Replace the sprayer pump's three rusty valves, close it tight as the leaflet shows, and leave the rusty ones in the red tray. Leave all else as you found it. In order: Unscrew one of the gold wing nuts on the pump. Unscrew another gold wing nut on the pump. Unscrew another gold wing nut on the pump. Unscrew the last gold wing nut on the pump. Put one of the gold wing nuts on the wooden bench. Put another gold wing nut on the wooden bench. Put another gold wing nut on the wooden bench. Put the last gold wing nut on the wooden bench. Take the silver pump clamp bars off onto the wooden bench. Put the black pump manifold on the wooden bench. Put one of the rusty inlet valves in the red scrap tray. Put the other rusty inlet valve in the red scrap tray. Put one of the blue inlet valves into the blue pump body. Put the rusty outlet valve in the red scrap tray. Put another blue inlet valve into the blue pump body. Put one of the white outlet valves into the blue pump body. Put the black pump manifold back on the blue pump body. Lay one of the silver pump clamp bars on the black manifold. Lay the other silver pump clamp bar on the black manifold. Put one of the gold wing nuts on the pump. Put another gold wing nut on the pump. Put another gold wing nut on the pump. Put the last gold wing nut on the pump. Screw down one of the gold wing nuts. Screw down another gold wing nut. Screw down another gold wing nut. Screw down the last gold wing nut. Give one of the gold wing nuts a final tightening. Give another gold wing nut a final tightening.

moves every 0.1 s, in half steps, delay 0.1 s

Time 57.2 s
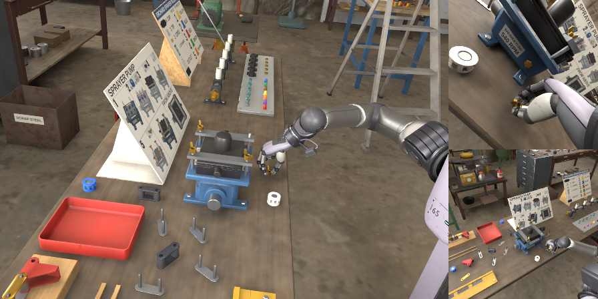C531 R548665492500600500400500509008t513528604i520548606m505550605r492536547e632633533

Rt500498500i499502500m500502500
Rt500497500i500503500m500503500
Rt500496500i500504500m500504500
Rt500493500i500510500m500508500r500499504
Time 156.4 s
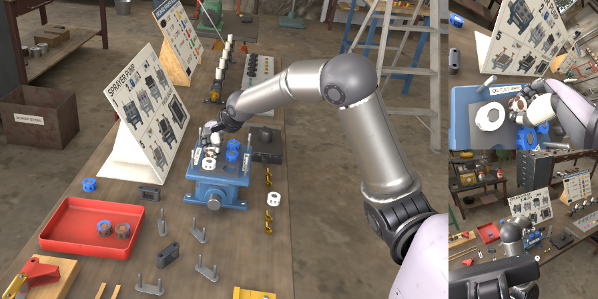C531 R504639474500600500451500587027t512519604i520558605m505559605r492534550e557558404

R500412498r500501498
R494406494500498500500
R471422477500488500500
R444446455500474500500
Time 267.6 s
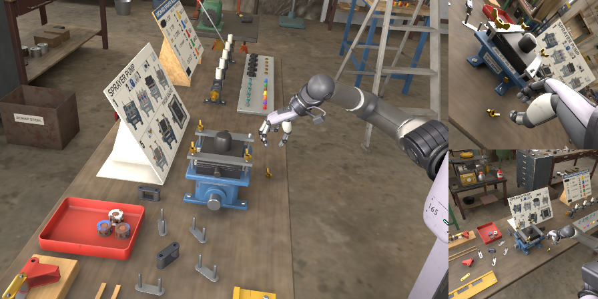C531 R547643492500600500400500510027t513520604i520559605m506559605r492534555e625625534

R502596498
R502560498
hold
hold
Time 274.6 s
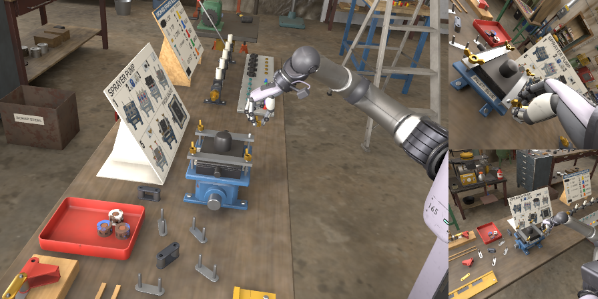C531 R532623487501600500400501509008t513528604i520547605m504549605r492536547e609610528

R492518496t501515495i498491496m500492496
hold
hold
hold
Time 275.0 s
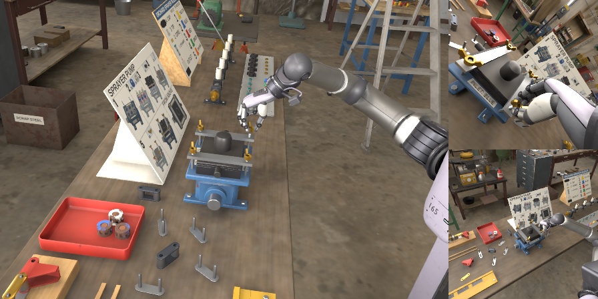C531 R529626486500600500400500510008t512527604i520547605m505549605r492536547e608610527

hold
R502504498
R502510498
R502514498
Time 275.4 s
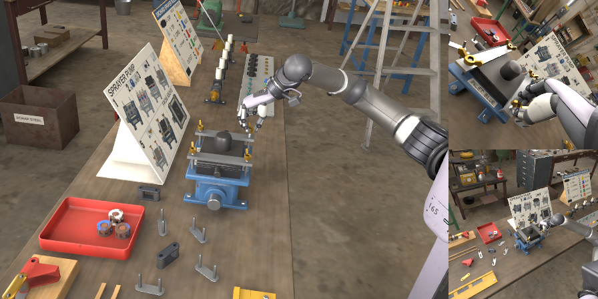C531 R529627486500600500400500510008t512527604i520546605m505549605r492536547e608610528

R502516498t501512497i498494498m500494497
R502512498t500504499i499498499m500498499
R502508498t500499500i500501500m500501500
Rt500498500i500502500m500502500
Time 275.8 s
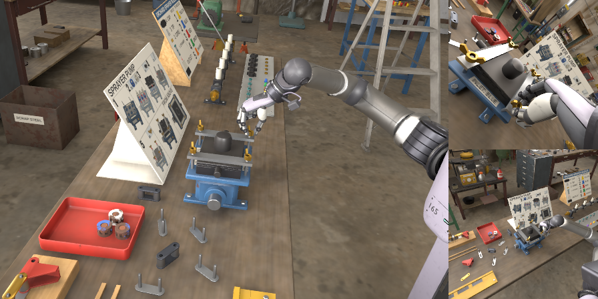C531 R529629486500600500400500510009t512527604i520547605m505550605r492536547e609611528

Rt500497500i500503500m500503500
Rt500496500i500504500m500504500
Rt501494500i500510500m500509500r500499504
Rt501496500i500510500m500507500
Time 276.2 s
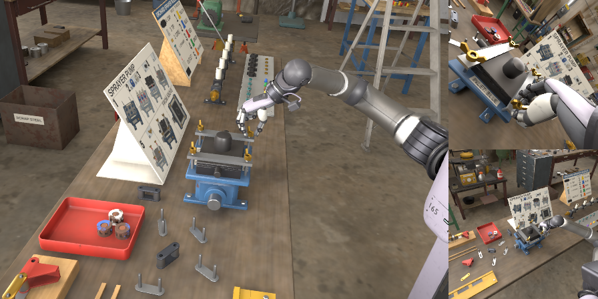C531 R529630486500600500400500510017t512523604i520551605m505554605r492536547e609611528

Ri500506500r500499504
R500494498m501501500r500499504
R500472498r500499504
R500450498
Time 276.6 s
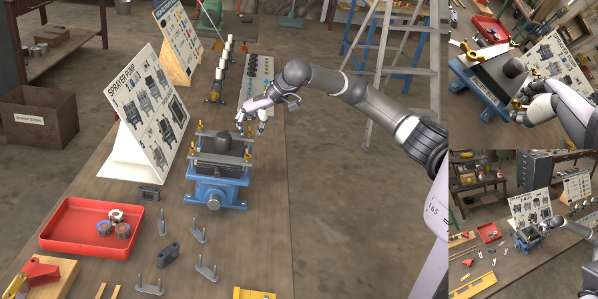C531 R529630486500600500400500510027t512520604i520559605m505559605r492534553e609611528

R502444498r500500502
R502454498
R502470498
hold
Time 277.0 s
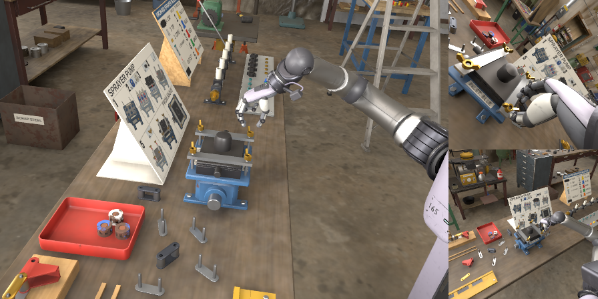C531 R529622486500600500400500510027t512520604i520559605m506559605r492534555e607609527

hold
hold
hold
Ri500501500
Rt513505500i500509501m500504501r500500501
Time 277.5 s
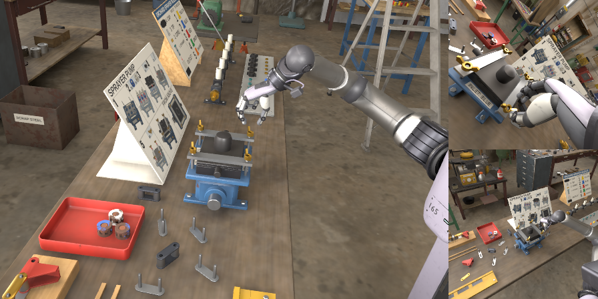C531 R529621486500600500400500510027t512520604i520559605m506559605r492534555e607608527

Rt533520494i501528497m500519503r500499513
Rt543537481i502545489m499547497r497521540
Rt532550468i502549478m498558485r494564540
Rt504552462i501531482m498547480r494583516
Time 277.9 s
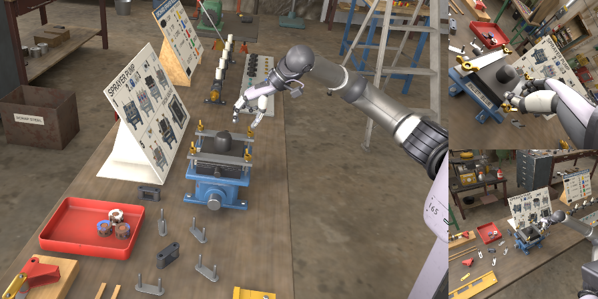C531 R529621486500600500400500510037t551543596i522594601m505591608r491539583e607608527

Rt489537472i500515488m499522486r497566491
Rt490516488i500507494m499509492
Rt498500500i497496505m499498502
Rt498488508i492469520m499467515r500485509
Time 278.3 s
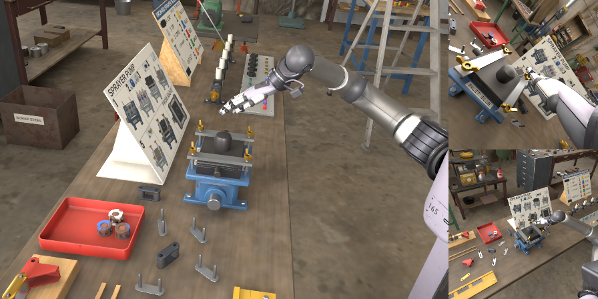C531 R529621486500600500400500510024t550586563i522619584m504625590r486616587e607608527

Rt491477511i492441524m500426505r502445512
Rt481467507i496434514m502420475r505421485
Rt472462497i499450502m502446458r506436459
Rt478473494
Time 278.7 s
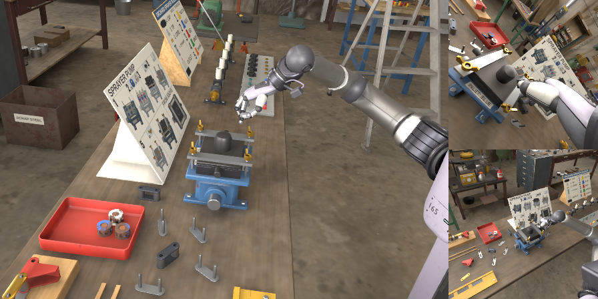C531 R529621486500600500400500510000t537560574i514558608m504545586r490549590e607608527

Rt486483495
Rt495495498i501496499m500499496r500500494
R502500498500500502500t498498500i501497499r500500498
R510500496503504514500t498499499i500499500
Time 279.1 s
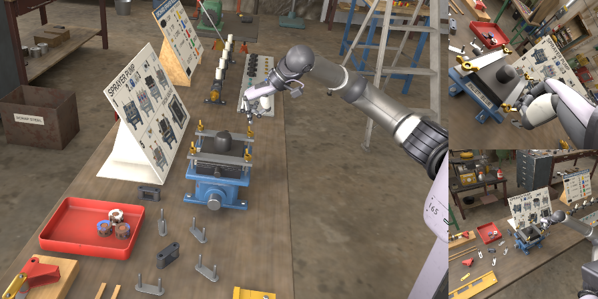C531 R529621486500600500400500510000t519539568i515541605m505537563r492534557e607608527

R520500493505510528500t499499499
R529500489506514540500t499499499
R533504489506514542500
R524526491505510532500
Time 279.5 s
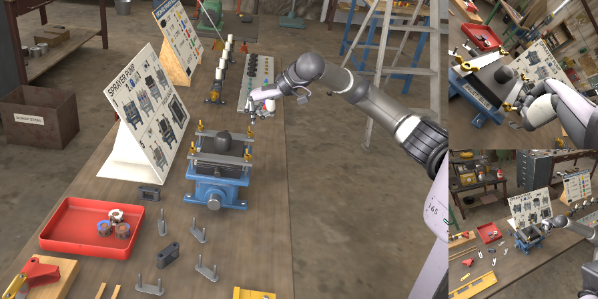C531 R531621486486599503402485515000t518538567i514541605m505537563r492534556e610610529

R514548491
R499548484
R485534477
R473514477
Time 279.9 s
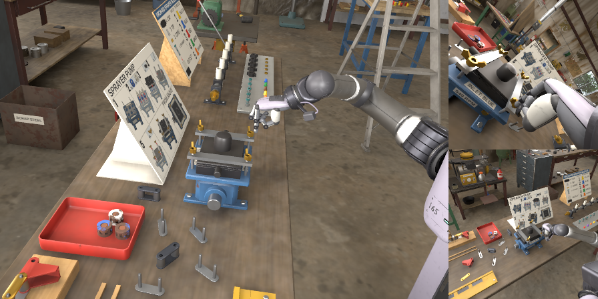C531 R533627484475597505405475517000t518537567i514541605m505536563r492534556e616614531

R465506484
R462502498
R463500516
R475500531i499504501
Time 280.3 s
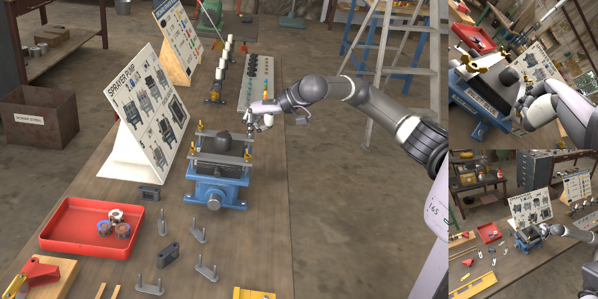C531 R528628482475597505405475517000t518537567i515537603m505536563r492534556e612613530

R486500541i499505502
R502500542i499506502
R516500541i499506502
R530500533i499505502
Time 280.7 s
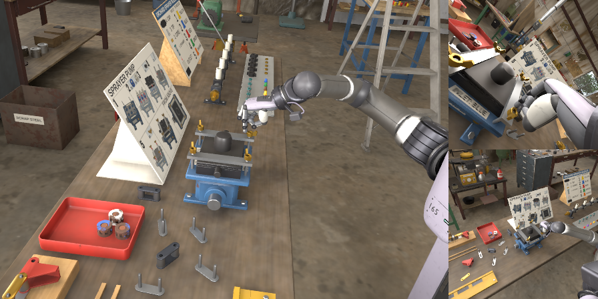C531 R526629488475597505405475517000t518537567i515539604m505537563r492534556e613613530

R539500520i499504501
R542498500i499503501
R539498484i500499500
R530498467
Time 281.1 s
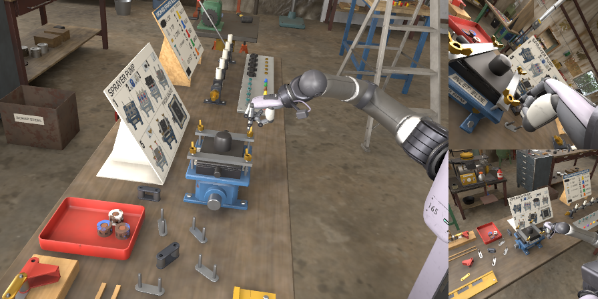C531 R531629491475597505405474517000t518537567i513546606m505536563r492534556e619615532

R520498457
R502498452i501496499
R488498451i501495499
R472500457i501496499
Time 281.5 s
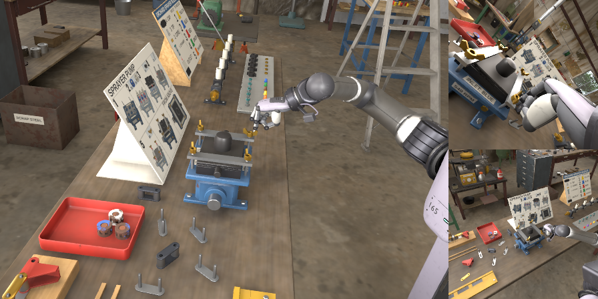C531 R534629486475597505405474518000t518537567i514544606m505536563r492534556e618615532

R463500470i501496499
R458500490i501497499
R460500508
R469500527500500502500i500501500
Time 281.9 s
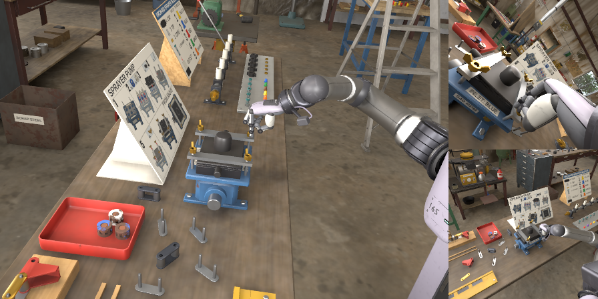C531 R529629482475597505405475517000t518537567i515536603m505536563r492534556e612613530

R480500537i499502501
R496500544i499504502
R510500545i499505502
R524500537
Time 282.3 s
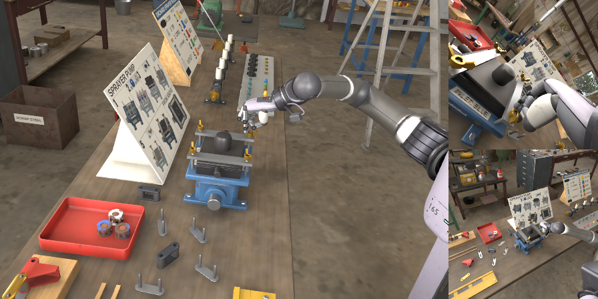C531 R526629487475597505405474517000t518537567i515537603m505536563r492534556e613613530

R535500528i499503501
R542500510i499503501
R542500492
R535498474
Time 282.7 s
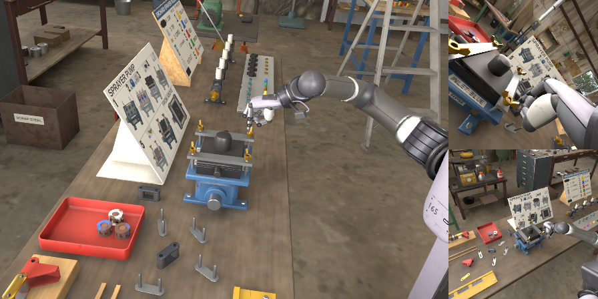C531 R530629491474597505405474517000t518537567i514543605m505536563r492534556e618615532

R526498461
R510498454
R496498450i500497499
R480500457i500496499
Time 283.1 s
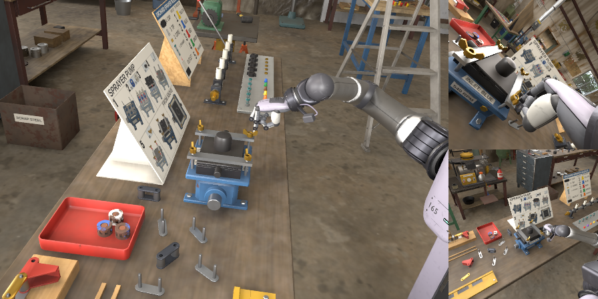C531 R534629487474597505405474518000t518537567i514543606m505536563r492534556e619615532

R468500466i500496499
R461500484i500497499
R458500500
R470498507
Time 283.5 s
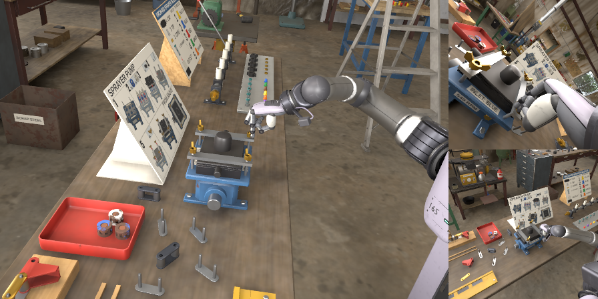C531 R529629482475597505405474517000t518537567i515537603m505536563r492534556e613613530

Ri499503501
hold
R496500500
R498500500i499505502
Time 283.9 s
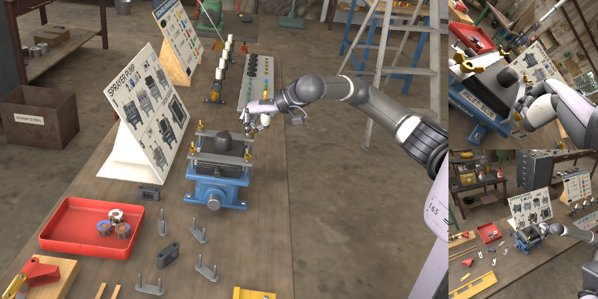C531 R527629483475597505405474517000t518537567i515536603m505536563r492534556e612612530

hold
Ri498506502
Ri498507502
R498500504i498507502
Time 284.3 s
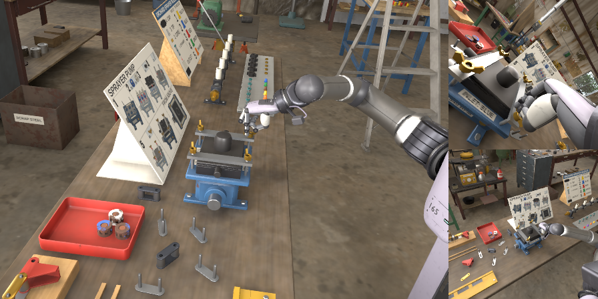C531 R526629483474597505405474517000t518537567i515538604m505536563r492534556e612612530

R493500514
R493500528i498506502
R498500538
R510500541
